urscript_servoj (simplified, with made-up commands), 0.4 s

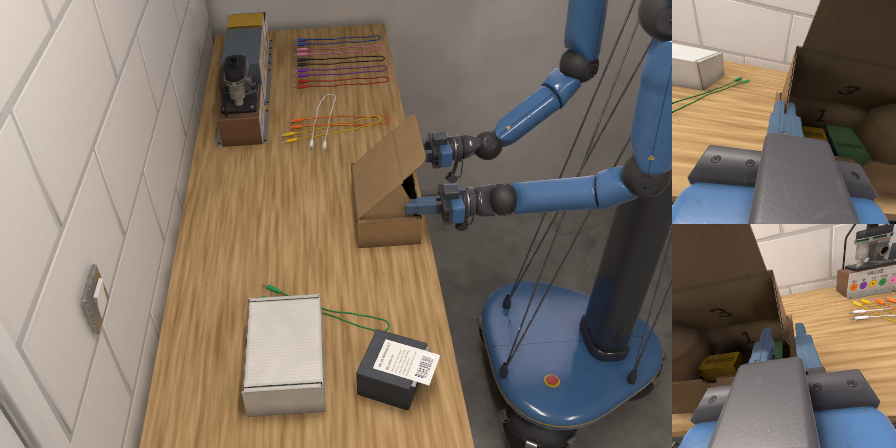R joints -27 -13 82 -123 -33 128, 518 -101 976, 100 1 -2, 1 -100 1, 30. L joints -24 -12 82 -126 -31 131, 526 114 975, 100 0 -2, 0 -100 0, 2. Torso joints 823. Base. Camera 707 1367 2056, 0 -75 -67, -100 5 -5
right: servoj([-0.4796, -0.2189, 1.4340, -2.1511, -0.5712, 2.2320])
right: rq_move(173)
left: servoj([-0.4245, -0.2139, 1.4291, -2.2078, -0.5326, 2.2841])
left: rq_move(249)
set_torso([0.823])
set_base([0.000, 0.000, 0.0000])

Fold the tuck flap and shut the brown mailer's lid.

right: servoj([-0.7367, -0.2967, 1.6434, -1.7955, -0.8361, 1.6542])
right: rq_move(53)
left: servoj([-0.4232, -0.2103, 1.4222, -2.2129, -0.5368, 2.2903])
left: rq_move(244)
set_base([0.000, 0.000, -0.0001])
